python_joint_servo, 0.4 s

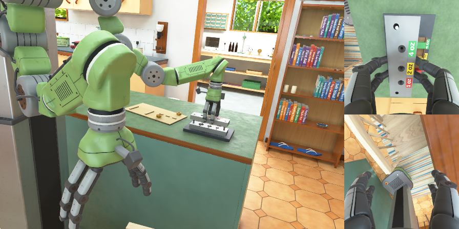R joints 36 -39 71 87 106 164 -162, 328 -371 166, 2 0 -100, -62 -79 -1, 126, tips 18 -74 147, 18 74 147, -18 74 147, -18 -74 147. L joints 24 17 24 64 131 133 1, 531 399 84, 0 0 -100, 27 96 0, 49, tips 18 32 146, 18 -33 146, -18 -33 146, -18 32 146. Torso joints 787. Base. Camera 472 -724 474, -11 94 -33, 99 14 8
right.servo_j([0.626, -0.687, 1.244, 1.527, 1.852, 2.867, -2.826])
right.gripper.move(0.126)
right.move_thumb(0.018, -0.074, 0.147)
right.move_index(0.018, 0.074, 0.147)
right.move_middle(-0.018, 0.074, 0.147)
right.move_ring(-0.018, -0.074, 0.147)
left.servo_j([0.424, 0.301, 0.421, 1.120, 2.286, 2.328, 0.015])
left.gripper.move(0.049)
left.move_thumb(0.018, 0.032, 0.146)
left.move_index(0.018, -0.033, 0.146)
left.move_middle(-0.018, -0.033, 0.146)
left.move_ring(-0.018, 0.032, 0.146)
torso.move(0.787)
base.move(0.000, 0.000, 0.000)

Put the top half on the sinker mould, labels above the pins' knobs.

right.servo_j([0.627, -0.687, 1.242, 1.528, 1.853, 2.866, -2.826])
left.servo_j([0.424, 0.305, 0.405, 1.117, 2.303, 2.303, 0.032])
left.gripper.move(0.034)
left.move_thumb(0.018, 0.002, 0.134)
left.move_index(0.018, 0.011, 0.127)
left.move_middle(-0.018, 0.012, 0.126)
left.move_ring(-0.018, -0.012, 0.127)
